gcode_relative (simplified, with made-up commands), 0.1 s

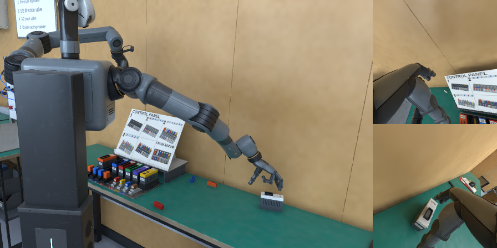R 247 -801 117, 0 0 -100, -18 -98 0, 96, tips 21 -20 119, 29 108 123, 6 111 124, -12 33 68. L 605 -52 551, 0 0 -100, -100 0 0, 96, tips 17 13 122, 29 -106 123, 6 -107 125, -18 -107 121. Base. Camera -993 -453 694, 97 2 -24, 4 -100 4

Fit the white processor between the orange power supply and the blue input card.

T1 G91 G1 X-2.1 Y-11.5 Z-4.0 A-0.1 B-0.1 C-0.9 S96.0
